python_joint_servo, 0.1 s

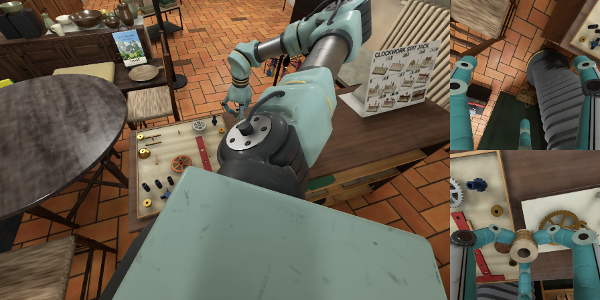R joints 60 111 -91 102 -104 69 -28, 187 -643 123, 0 -1 -100, -100 1 0, 28, tips 0 -23 132, 18 10 132, -19 10 132. L joints 112 20 -93 91 -107 115 -57, 487 56 375, 0 0 -100, 0 -100 0, 142, tips 0 82 147, 71 -41 147, -71 -41 147. Torso joints 387. Base. Head -71 53. Camera 48 -73 654, 19 -57 -80, -95 -33 0
right.servo_j([1.039, 1.935, -1.588, 1.785, -1.823, 1.200, -0.486])
right.gripper.move(0.028)
right.move_thumb(0.000, -0.023, 0.132)
right.move_index(0.018, 0.010, 0.132)
right.move_middle(-0.019, 0.010, 0.132)
left.servo_j([1.955, 0.345, -1.626, 1.587, -1.875, 2.009, -0.992])
left.gripper.move(0.142)
left.move_thumb(0.000, 0.082, 0.147)
left.move_index(0.071, -0.041, 0.147)
left.move_middle(-0.071, -0.041, 0.147)
torso.move(0.387)
base.move(0.000, 0.000, 0.000)
head.move(-1.239, 0.925)

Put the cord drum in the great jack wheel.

right.servo_j([1.060, 2.063, -1.674, 1.805, -1.756, 1.148, -0.615])
right.gripper.move(0.013)
right.move_thumb(0.000, -0.018, 0.129)
right.move_index(0.010, 0.005, 0.127)
right.move_middle(-0.011, 0.006, 0.128)
left.servo_j([1.957, 0.344, -1.627, 1.584, -1.875, 2.011, -0.994])
